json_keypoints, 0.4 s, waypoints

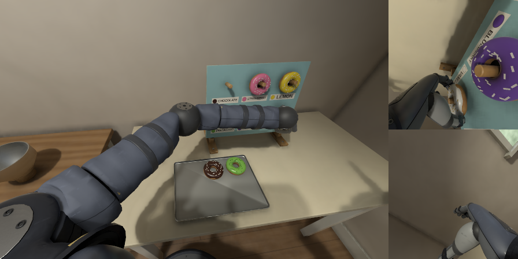R 473 -429 471, 100 2 -1, 2 -100 -3, 96, tips 15 -12 123, 21 106 124, 4 106 125, -13 107 122, -28 104 102. L 745 -122 161, 99 -11 -2, 5 32 95, 70, tips 15 -5 124, 24 -91 125, 6 -90 126, -9 -41 61, -21 -40 55. Head 24 42. Camera 127 33 532, 68 30 -67, 41 -91 0
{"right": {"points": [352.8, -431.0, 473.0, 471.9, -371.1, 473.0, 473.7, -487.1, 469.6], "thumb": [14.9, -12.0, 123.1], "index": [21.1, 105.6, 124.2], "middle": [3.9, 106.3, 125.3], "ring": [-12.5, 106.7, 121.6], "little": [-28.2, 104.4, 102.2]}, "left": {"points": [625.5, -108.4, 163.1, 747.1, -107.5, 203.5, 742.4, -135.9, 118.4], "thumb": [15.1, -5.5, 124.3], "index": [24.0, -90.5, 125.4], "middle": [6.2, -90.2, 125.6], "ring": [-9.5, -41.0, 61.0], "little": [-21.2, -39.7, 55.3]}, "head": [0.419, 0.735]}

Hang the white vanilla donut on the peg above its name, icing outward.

{"right": {"points": [352.7, -430.7, 473.1, 471.7, -370.7, 473.1, 473.6, -486.7, 469.8]}, "left": {"points": [631.9, -103.6, 153.2, 752.8, -102.5, 194.0, 749.7, -129.3, 111.6], "thumb": [15.0, -6.9, 124.3], "index": [23.0, -89.6, 125.4], "middle": [6.2, -89.2, 124.5], "ring": [-10.5, -41.0, 62.0], "little": [-20.5, -39.6, 56.0]}, "head": [0.416, 0.735]}
